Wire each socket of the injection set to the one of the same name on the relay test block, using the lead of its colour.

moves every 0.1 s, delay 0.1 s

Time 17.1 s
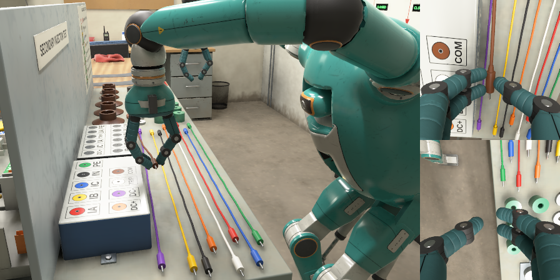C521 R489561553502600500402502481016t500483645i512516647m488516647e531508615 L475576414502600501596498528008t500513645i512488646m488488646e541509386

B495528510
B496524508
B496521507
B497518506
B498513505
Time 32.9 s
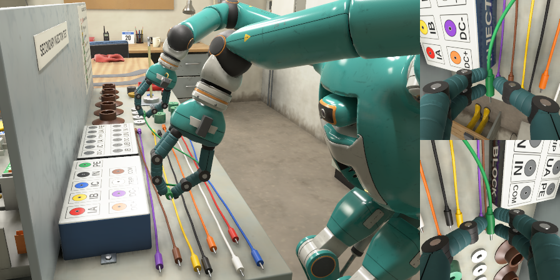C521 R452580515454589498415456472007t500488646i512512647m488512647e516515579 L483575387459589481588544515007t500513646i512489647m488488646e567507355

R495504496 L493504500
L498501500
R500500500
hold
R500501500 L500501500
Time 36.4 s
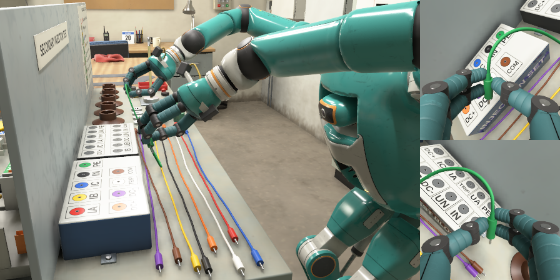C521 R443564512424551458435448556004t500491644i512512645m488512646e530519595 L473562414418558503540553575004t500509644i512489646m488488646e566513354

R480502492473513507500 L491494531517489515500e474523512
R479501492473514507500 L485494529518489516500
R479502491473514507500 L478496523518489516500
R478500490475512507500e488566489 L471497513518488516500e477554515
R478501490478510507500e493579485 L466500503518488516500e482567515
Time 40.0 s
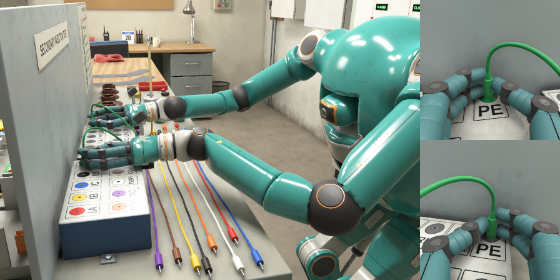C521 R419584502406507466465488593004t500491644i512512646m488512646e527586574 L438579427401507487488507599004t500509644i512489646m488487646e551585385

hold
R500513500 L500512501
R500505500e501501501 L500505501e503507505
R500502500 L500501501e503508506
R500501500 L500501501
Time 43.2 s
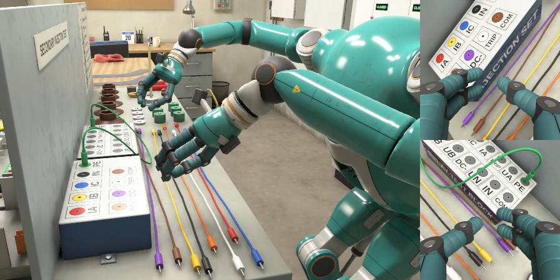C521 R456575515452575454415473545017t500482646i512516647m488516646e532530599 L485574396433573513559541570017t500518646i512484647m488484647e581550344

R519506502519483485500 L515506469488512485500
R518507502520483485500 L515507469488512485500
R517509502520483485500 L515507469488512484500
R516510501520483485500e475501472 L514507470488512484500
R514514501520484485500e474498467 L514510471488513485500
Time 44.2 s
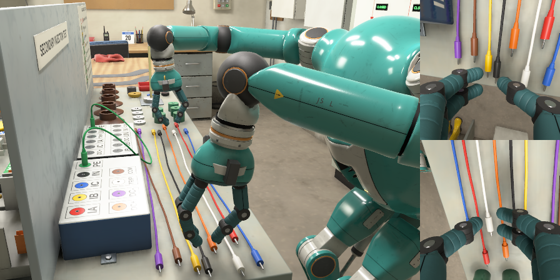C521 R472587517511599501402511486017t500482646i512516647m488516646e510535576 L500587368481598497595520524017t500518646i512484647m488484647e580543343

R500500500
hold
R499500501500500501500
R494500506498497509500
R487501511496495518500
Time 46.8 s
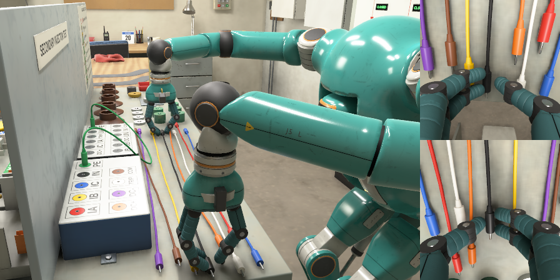C521 R463597524501600500403501477010t500486646i512513646m488512646e513539579 L501598369500600500597500524011t500514645i512486647m488486647e573548347

L501502500500500499500
hold
hold
hold
hold
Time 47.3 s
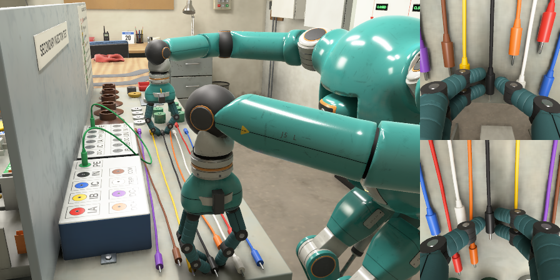C521 R464597524502600500403502477010t500486646i512513646m488513646e513539579 L502598369501600500597499525010t500514646i512487647m488487647e572548347

Rt500505500i500496501m500497501 Lt500496500i500504500m500505500
Ri500495500m500496500 Lt500495500i500505500
Rt500501500m500495500 Lt500499500i500505500m500503500
Rt500504498m500497499 Lt500497498i500502499m500502499
Rt500507497i500495498m500495498 Lt500495497i500503498m500503498
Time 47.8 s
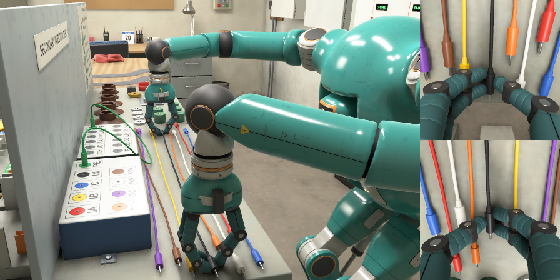C521 R464597524502600500403501477008t500487646i512512647m488512647e513539579 L502598369501600500597499525008t500513646i512488647m488489647e572548347

R501501500 L501500501i500502498
R501498500 L501497501
R500494499 L500494501
R500492499 L499492501
R500495500
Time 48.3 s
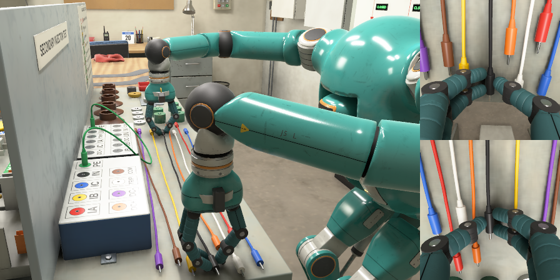C521 R464596524502600500403502476007t500487646i512511647m488511647e513539579 L502597370502600500597498525007t500513645i512488646m488489647e572548347

R500498500 L500498500
Re499496499
Le501496499
hold
hold
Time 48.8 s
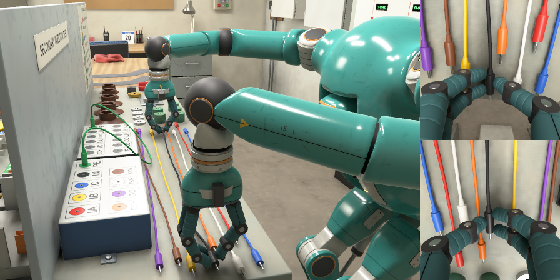C521 R464595523502600500403502476007t500487646i512511647m488511647e512537579 L502596370502600500597498524007t500513645i512488646m488489647e572547347

hold
R498496498500500504500 L496496504498500503500
R496491495500500508500 L493491510496501507500
R494485491500499513500 L489484515495502512500
R492482489500498516500 L485480517493502515500
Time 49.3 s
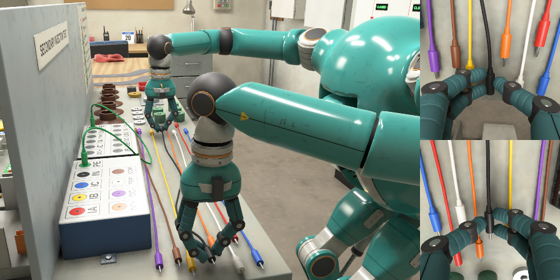C521 R463593523496600500403496476007t500487646i512511647m488511647e513536580 L500594372497600498597504524007t500513645i512488646m488489647e572546347

R490481488499498518500 L483477517492502517500
R488482489499498518500 L482477516493502517500
R486484488499498518500 L481477515493502516500
R484487487499498517500 L479479515493502515500
R481494487499499511500 L475485514495501510500
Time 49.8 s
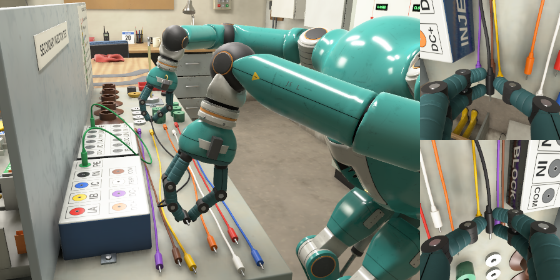C521 R456583516464593499410465473007t500487646i512511647m488511647e514534581 L490581380467593485592535518007t500513645i512488646m488489647e570544348

R478500487500500506500 L471492512498500505500
R481506491500500502500 L474501508499500502500
R488509495 L482508504
R493510498 L490510501
R495510499 L495510499
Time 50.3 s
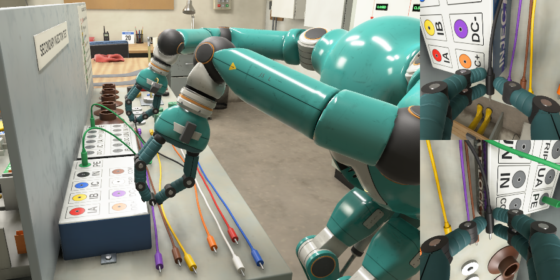C521 R446583511455589498415456473007t500487646i512511647m488511647e511536576 L477579385458589481588545515007t500513645i512488646m488489647e561545354

R497511495 L496511501
R500513491 L496511505
R501512492 L497510504
R500511496 L498507502t500498499m500506498
Rt500504499
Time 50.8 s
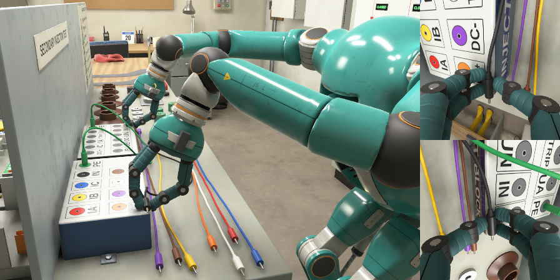C521 R445586509453588498415454473007t500489645i512513647m488514647e510538574 L475582386457588480587546515007t500512645i512488646m488487647e560547355

hold
hold
hold
hold
hold
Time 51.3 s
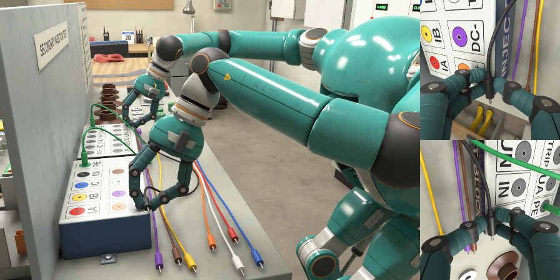C521 R445586509453588498415454473007t500489645i512513647m488513647e510538574 L475582386457588481587546515007t500512644i512488646m488488646e560548355

hold
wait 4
Rt500507498i500490497m500489496 Lt500494499i500506499m500507498
R500509498t500517492i500482493m500481492e499499498 L499506500t500484493i500514495m500515493
R500505499t500527485i500474488m500473487 L499503499t500474486i500522490m500523488
R500500500t500531480i500470484m500470484 L500499499t500469480i500526487m500526486
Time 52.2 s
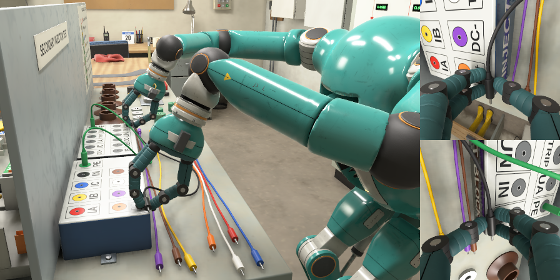C521 R445586509453588498415454473007t500489645i512513647m488513647e510538574 L475582386457588481587546515006t500511645i512488646m488489646e560548355

R502494501 L503489500501499500500m500525487
R504488502499501500500i500472485 L506479501504498503500
R506484502491505502500 L508474505509495508500e511491491
R506484502483509503500 L507475509514491513500e517495488
R505485503477512505500 L503479515516490515500
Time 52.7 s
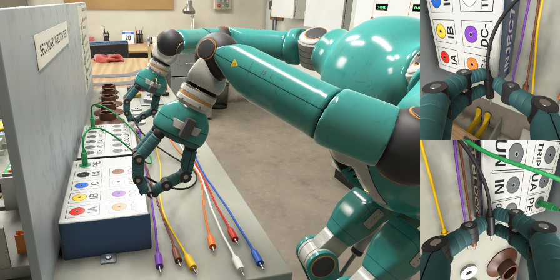C521 R446582509453588494415453478005t500489645i512511647m488511647e511536577 L477575387453587485584549522004t500510644i512489645m488489646e562545353

R505485501475513506500 L499485519516490515500
R505486499473514506500 L497491523515490514500
R504486498473514506500 L495493524515490514500
R504487496473513505500e519497519 L495494525516491515500
R504488494473514505500 L495494526516490515500
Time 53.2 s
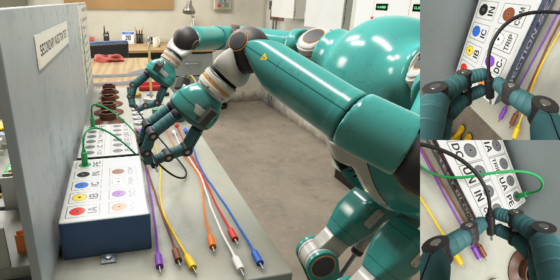C521 R449573509439573469421444523005t500489645i512511647m488511647e522535591 L476566398432574497562559552004t500510644i512489645m488489646e566549350

R503488493473514506500 L495494525515490515500
R502489492473514506500 L494495525515490515500
R499490491473514506500 L492495525516491515500
R496492490473514506500 L490495524516491515500
R492494490473514506500 L485496519515490515500e490528519
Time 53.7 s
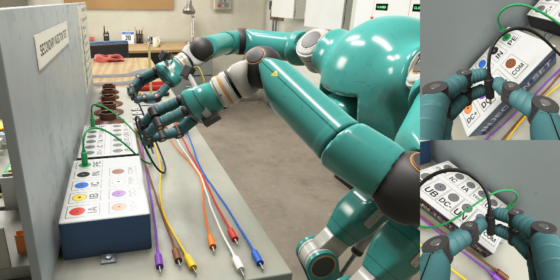C521 R449566504423546457438458567005t500489645i512511647m488511647e528540596 L473562412415552502534553578004t500510644i512489645m488489646e564561355

R490496491474514506500 L480498514515490514500e491526520
R490498494478512505500 L481499507512492512500
R492499496483509504500 L485501502509494509500
R493500496486508503500e502543483 L487501500508495508500
R493501496487507503500e504547479 L487500499508495508500
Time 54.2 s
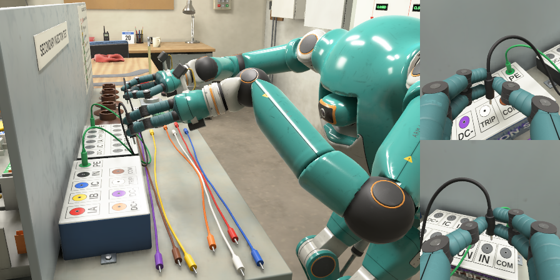C521 R445563500410520461458488590005t500489645i512511647m488511647e527562591 L464561418405531497510537592004t500510644i512489645m488489646e560574365

R492502497490505503500e504539480 L485501498508495508500
R491502497494504502500e502527483 L484501498509495509500
R491504497497502501500e501518486 L484501498510494509500
R492506497e501513489 L483501498510493509500
R493509497e502513491 L480501498508494508500
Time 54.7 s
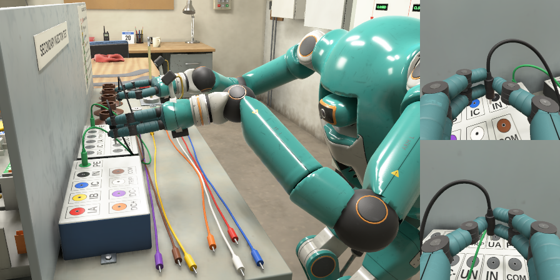C521 R440564499406511467466501594005t500489645i512511647m488511647e528580581 L455561417402517492495521598004t500510644i512489645m488489646e559583372

R494512497e504513492 L478503498506496507500
R496519498e508515493 L473512496
R498525499e513521492 L471522496
R499526500e515524490 L480529497
R500519500e512518493 L493528500500500500500
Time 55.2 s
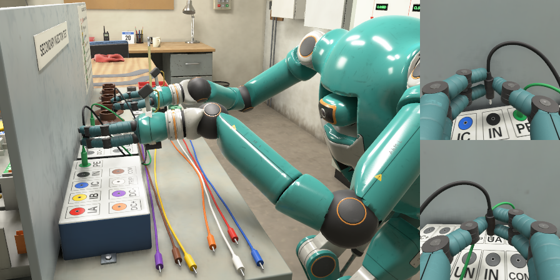C521 R437573498406511466466501594005t500489645i512511647m488511647e532588577 L442566415401509486487511599004t500510644i512489645m488489646e556587381

R501510500t500532479i500473486m500473486e506508497 L500518500
Re502502499
hold
hold
R500504499500500499500 L500503500501500500500
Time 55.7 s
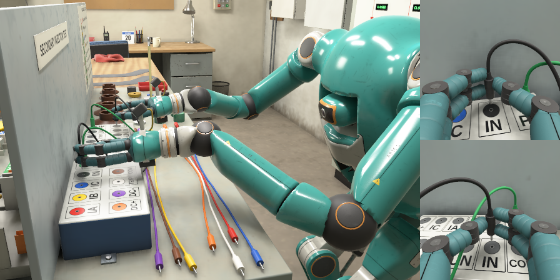C521 R437578498406511466466501594005t500490645i512511647m488512647e535593575 L440573415401508486487512599004t500510644i512489645m488489646e558590383

R500506499501500498500 L500505500502500500500
R500507499 L500506499
R499506500 L500505499
R500509500 L500508500
R500511500e502503500 L501511501
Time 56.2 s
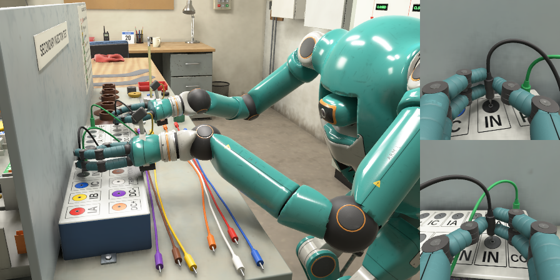C521 R437581497407513467466501594005t500490645i512511647m488512647e535594574 L440576415401509487487510599004t500510644i512489645m488489646e559592383

R500508500e501501501 L501509500
R500506500501500499500e501500500 L500506500
Re500500499
hold
L500503500
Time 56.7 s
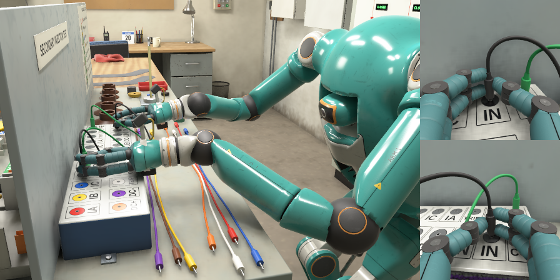C521 R437583497407513467466500594005t500490645i512511647m488512647e536594574 L441578415401508487487510599004t500510644i512489645m488489646e560593384

R500508500 L500508500
R500513500 L500512500
R500516500 L500516500e504503500
R499519500 L499519500
R499520500 L499520499
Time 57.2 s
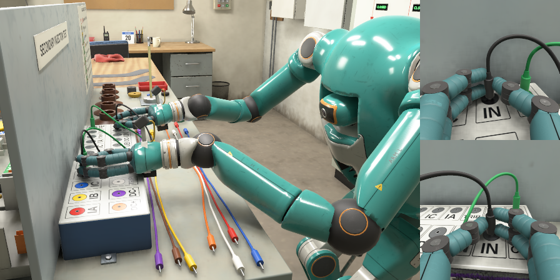C521 R438584497406511466466500594005t500490645i512511647m488512647e537596574 L441579415401507487487510599004t500510644i512489645m488489646e560594384

R499519500 L500517500
L499518500
R499518500 L499516499
R499511500 L500510499
R499505500 L500503499
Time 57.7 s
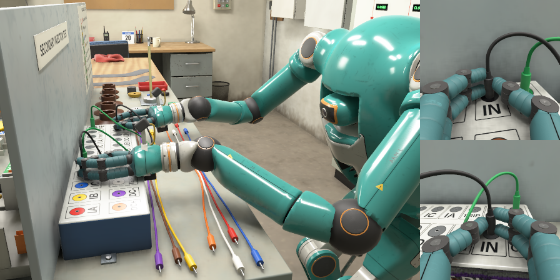C521 R438585497406510466466499594005t500490645i512512647m488512647e538596573 L441580415401506487487510599004t500510644i512489646m488489646e560594385

R499504500e497497503 L500502499
Re499498501
R500504500
hold
R499500500500500500500 L500503500
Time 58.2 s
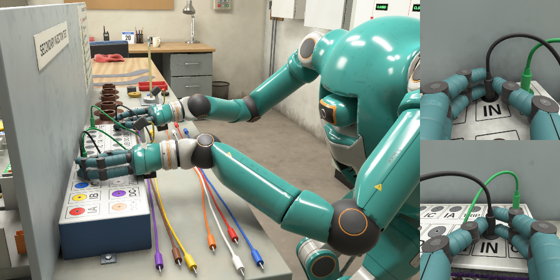C521 R437585497407513467466500594005t500490645i512512647m488512647e537595574 L441580415401508487488510599004t500510644i512489646m488489646e560594384

hold
hold
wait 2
Rt500526485i500478489m500478489 Lt500476486i500520491m500521490
Rt500510494i500491495m500490495 Lt500491495i500508496m500508496
Rt500496500i500502499m500502499 Lt500504501i500497500m500497500
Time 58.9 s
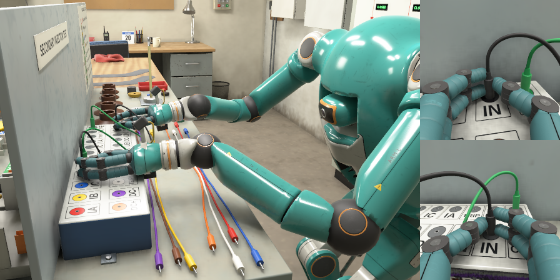C521 R437584497407513467466499594005t500490645i512512647m488512647e537595574 L441580415401508487487510599004t500510644i512489646m488489646e560594384

Rt500493501i500505500m500504500 Lt500507502i500494501m500495501
Rt500493501i500505500m500505500 Lt500507501i500494501m500495500
Rt500494501m500504500 Lt500505501i500495501m500496500
Rt500498500i500501500m500504500 Lt500502500i500498500m500498500
R501501500t500501500 L501500500t500499500i500501500
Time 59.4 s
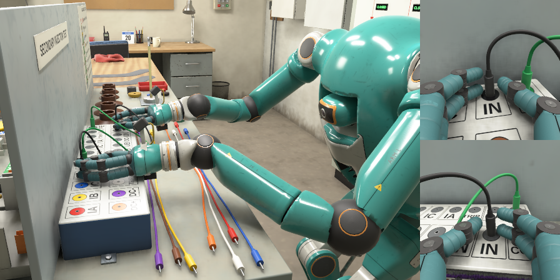C521 R437584497407512467466500594018t500481646i512517646m488516646e537595574 L441580415401509487487510599018t500518646i512483647m488484646e560594384

R507499502500500499500 L511496502t500499500i500501500
R515496505 L524490503
R520486509503498498500m500500501 L538482505m500501500e516505486
R522476510507494497500m500499500 L548475506e517502483
R521473509514489495500m500498500 L548474505496505493500e512489473
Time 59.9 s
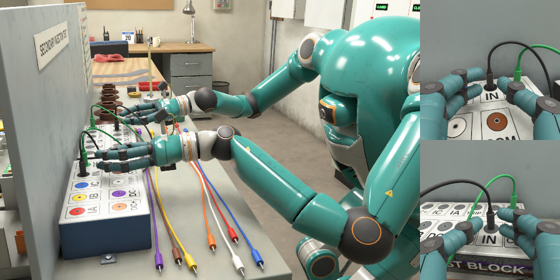C521 R444580500408516465464498593018t500483646i512517647m488518647e538593579 L453574416401509487488510599017t500517646i512483647m488483646e565595381

R519474508520485492500 L544476502491511485500e506471460
R519481511522484491500 L540482492488516481500e508455449
R521486515522484491500 L539489481487518478500e518445444
R523494517522483490500 L538495473487518477500e526440447
R522497519522483490500 L536497469487518477500
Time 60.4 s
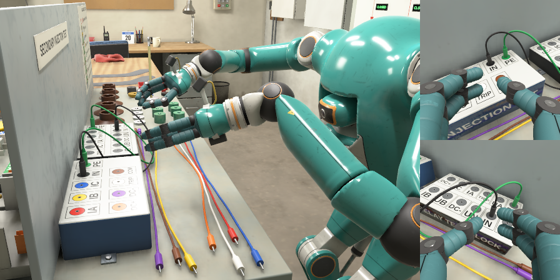C521 R456570506423544453439473574017t500483646i512517647m488517647e534556599 L476566413407537506517527595017t500517646i512483647m488484646e572579359

R521501519521484490500 L534500467486518476500
R521502518521484491500 L533499467487518477500
R521506518522483491500 L533501467487518477500
R521509517522483491500 L532503469487518477500
R521511516522483490500 L531509470487518477500
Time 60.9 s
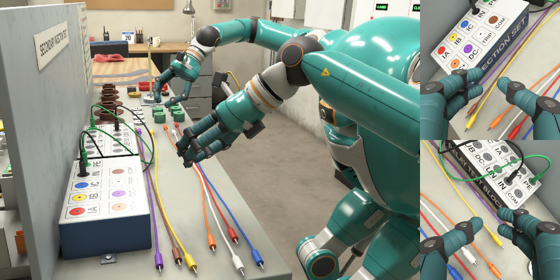C521 R468572516447574457416462538017t500483646i512517647m488517646e539529603 L495567395436574518559533574017t500517646i512483647m488484646e588549341

R520512516522483490500 L530516472487518476500
R520512515522483491500 L529521473487518476500
R520513515523483491500 L528522473487519477500
R517516513522483491500 L527525474487518477500
R513520510522484491500 L525527476487518478500
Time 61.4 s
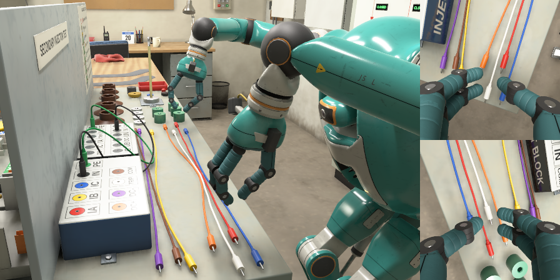C521 R479579525472594480404471495017t500483646i512517647m488517646e535530601 L512577380479597512590515541017t500517646i512483647m488484646e590540340

R508522506516489494500 L517528484490514483500
R503520502507495497500 L508528493493508490500
R501512501502499499500 L503519498496503495500
L500507500
L499501500
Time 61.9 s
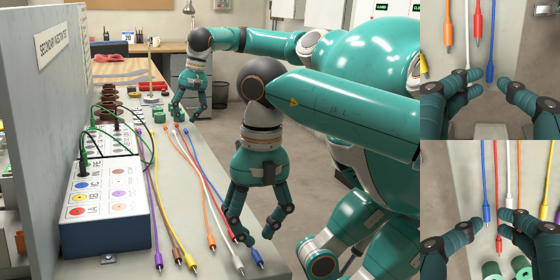C521 R483588528482598495404481477017t500483646i512517647m488517646e528537596 L519589374502600501597498524017t500517646i512483647m488484646e585544342

hold
R500501500t500502500i500498500m500498500 Lt500499500i500502500m500501500
R499504500501500496500t500503499i500498499m500498499 Lt500497499i500502499m500502499
R497507500503500490500t500502500i500499500m500499500 Lt500499500i500502500m500501500
R497509499504500487500t500504498i500497499m500497499 L500506500500501500500t500497499i500502500m500502500
R497510499503500487500t500500501i500500501m500500501 L500513499500502500500t500494498i500504499m500504499
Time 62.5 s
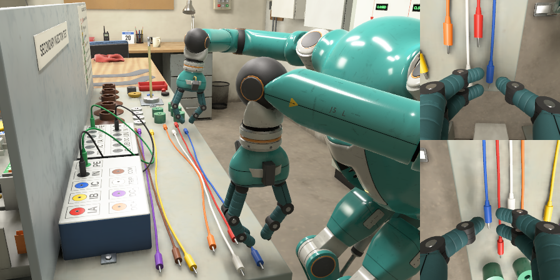C521 R482590528488599497403488477013t500485645i512515646m488515646e525539594 L519589374502600501597498524013t500516645i512485646m488485646e585544342

R498511500502500491500t500503499i500498499m500498499 L500515499t500501500i500500501m500500501
R499513500t500498501i500500501m500500501 L500514500t500502501i500499501
R500512500 L501512501i500498501m500498501
R500509500 L500509500i500499500
R500507500 L500506500
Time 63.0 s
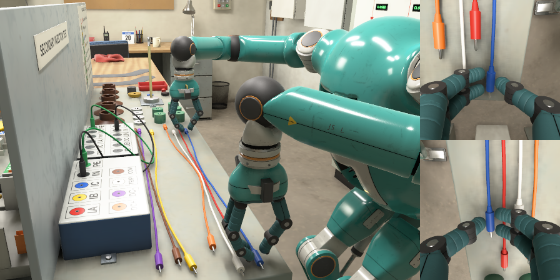C521 R482596527502600500403502477011t500486645i512514647m488514647e521544590 L519596374502600501597498522012t500515645i512486647m488486647e585547342

R500506500 L500505500
L500503500
hold
L500502500500500500500
Rm500501500
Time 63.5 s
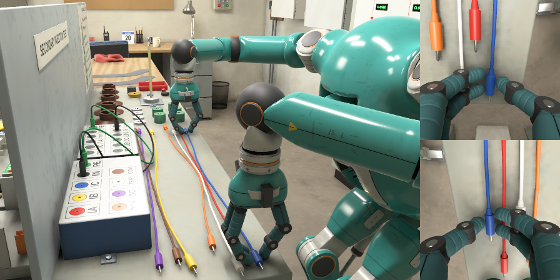C521 R481597527501600500403501477012t500485645i512514647m488514647e521545590 L519598374501600500597499523013t500516645i512486646m488486647e586548342

hold
Ri500501500 Lm500499500
hold
R502502501499500506500
R505499502496500516500
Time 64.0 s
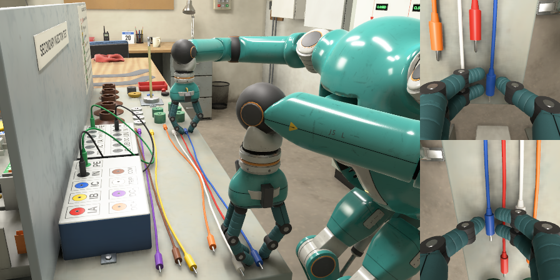C521 R481597527501600500403501477012t500485645i512514646m488514646e521545590 L519598374501600500597499523013t500516645i512486646m488486646e586548342

R508498502496500516500
R510499502498500508500
R505500501501500496500 Li500499500
R497502499504500484500 Lt500501500
R495503498504500483500i500499500 L500502500
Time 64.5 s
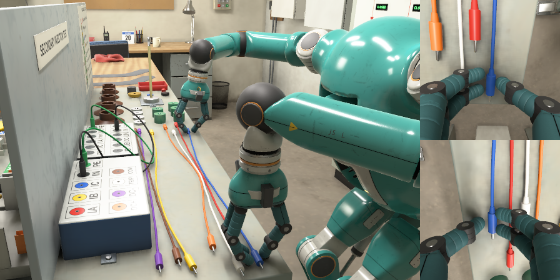C521 R484597528486599497404485477012t500485645i512515647m488514647e528541596 L519598374501600500597499523013t500516645i512486646m488485646e586548342

R497503499502500491500 Li500499501
R500503500
hold
hold
hold
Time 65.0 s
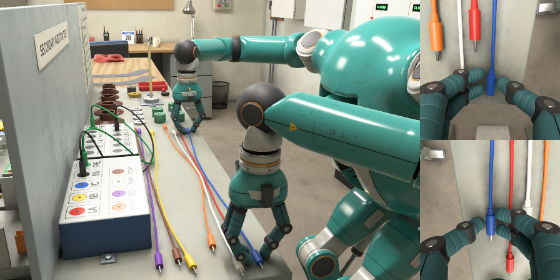C521 R483597528501600500403501477012t500485645i512514647m488514646e522544591 L519598374501600500597499523014t500516645i512486646m488485646e586548342

Rt500505500i500495500m500496500 Lt500495500i500504500m500504500
hold
Rt500505500i500495500m500496500 Lt500495500i500505500m500504500
Rt500501500i500499500m500499500 Lt500499500i500505500m500500501
Rt500504498i500497499m500498499 Lt500497499i500502499m500502499
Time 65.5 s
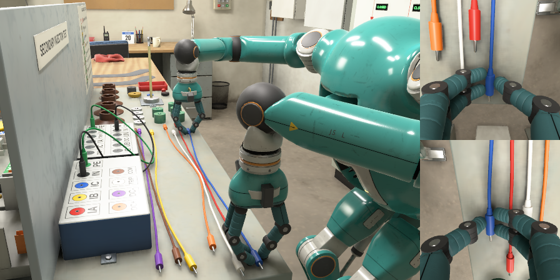C521 R484597528501600500403501477008t500487646i512512647m488512647e522544591 L519598374501600500597499523008t500513646i512488647m488488647e586548342

Rt500505497i500496498 Lt500495498i500502499m500503499
R500502500t500506498m500496499
R500500500i500496499 L500500500t500494498i500503499m500504499
R500497500 L500497500t500495498
R500494500 L500494500
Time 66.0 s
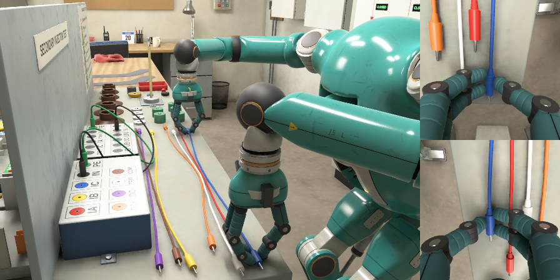C521 R483597528501600500403501477007t500488646i512512647m488512647e522544591 L519598374501600500597499522007t500512645i512489647m488488647e586548342

R500493500 L500493501t500496499
R500495500t500504499m500497499 L500496501t500497499m500503499
L500498500
Rt500504498
hold
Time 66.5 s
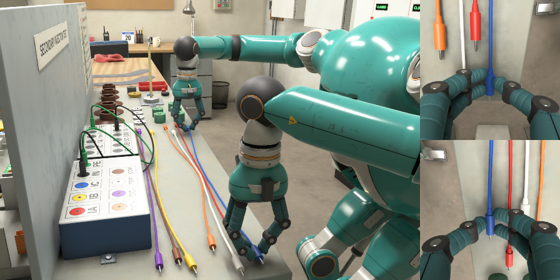C521 R484595528501600500403501477007t500488646i512512647m488512647e522544591 L519596374501600500597498522007t500512646i512488647m488488647e585547342

hold
R498495497500499503500 L497496504499500503500
R495489494500499506500 L492491509498501506500
R489485490500499509500e497493498 L486486513496501508500
R484485488499499512500 L481483514495501511500
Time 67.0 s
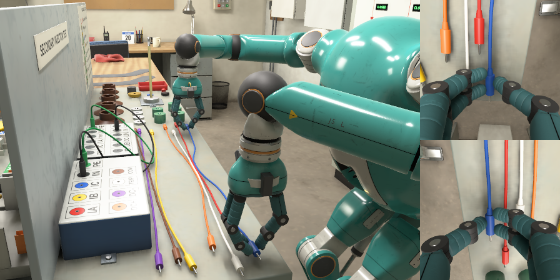C521 R482593527497600500403497476007t500488646i512512647m488512647e522543590 L517594376497600499598503522007t500512646i512488647m488488647e585546342

R478486488499499514500 L476483512494501512500
R476490489500499513500 L474485508494501512500
R474491489500499513500 L472485505495501512500
R474491489499498514500 L471485504495501513500
R474491490499498514500 L471486504494501513500
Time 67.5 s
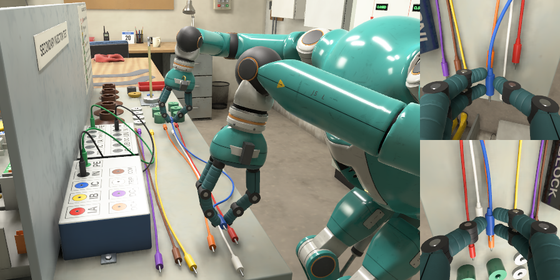C521 R470586520474596499407474474007t500488646i512512647m488512647e518542587 L504585381476596489595526519007t500512646i512489647m488488647e577547345

R474492490500499513500 L471486505494501512500
R474493490500499510500 L471487505496500509500
R473494489499499507500 L470488504497500506500
R473498488 L470494506
R474502488500500502500 L470499507
